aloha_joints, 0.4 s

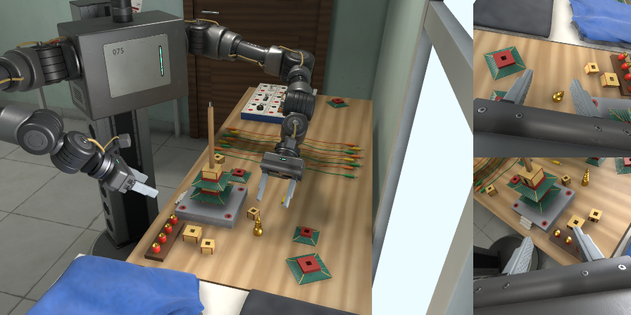R joints 104 56 -116 116 -28 18 -106, 498 -184 161, 11 74 -67, 99 -14 1, 66. L joints 81 30 -92 80 -30 4 -101, 696 70 118, 40 -70 -60, -87 -50 0, 62. Torso joints 653. Base. Camera 1326 -550 762, -68 53 -51, 62 79 1
[1.413, 0.528, -1.599, 1.405, -0.526, 0.073, -1.770, 0.56, 1.809, 0.973, -2.027, 2.021, -0.481, 0.307, -1.852, 0.60, 0.653, 0.000, 0.000, 0.000]

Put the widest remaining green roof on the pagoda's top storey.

[1.351, 0.415, -1.571, 1.252, -0.455, -0.168, -1.654, 0.56, 1.809, 0.974, -2.027, 2.020, -0.480, 0.308, -1.853, 0.60, 0.652, 0.000, 0.000, 0.000]
